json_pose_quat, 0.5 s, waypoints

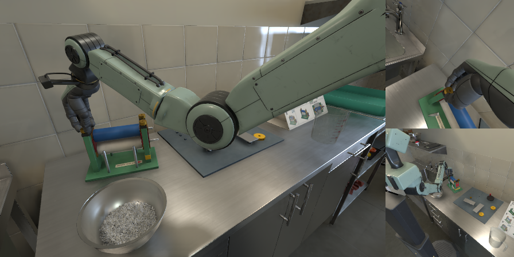R 816 169 189, -1 1 -100, 100 -5 -1, 15, tips 15 40 147, 28 73 149, 5 75 149, -16 72 146. Base. Camera 209 378 448, 55 -71 -45, -79 -61 -2
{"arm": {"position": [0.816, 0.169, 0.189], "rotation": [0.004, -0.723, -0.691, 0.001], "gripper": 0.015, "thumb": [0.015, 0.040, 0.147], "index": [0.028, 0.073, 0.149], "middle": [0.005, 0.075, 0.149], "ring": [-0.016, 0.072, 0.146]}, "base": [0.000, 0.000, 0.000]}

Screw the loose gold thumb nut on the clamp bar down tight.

{"arm": {"position": [0.820, 0.169, 0.190], "rotation": [0.003, -0.923, -0.385, 0.000], "gripper": 0.001, "thumb": [0.028, 0.075, 0.132], "index": [0.027, 0.054, 0.141], "middle": [0.006, 0.066, 0.145]}}
